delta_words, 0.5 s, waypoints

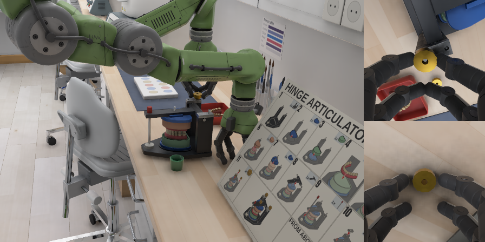R 162 528 943, 0 100 0, 75 0 -66, 30, tips 19 -23 147, 18 23 146, -18 23 146, -18 -24 147. L 63 402 1113, 0 100 0, -99 0 12, 18, tips 18 18 147, 18 -17 147, -18 -5 142, -18 7 143. Base. Camera 1396, 2 41 91, 100 -4 0

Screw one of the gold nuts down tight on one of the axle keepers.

R right 0 open 1i500500500m500500500r500500500 L right 12 near 10 cw 54 close 15t500486494i500522491m500508496r500491496 B500500500
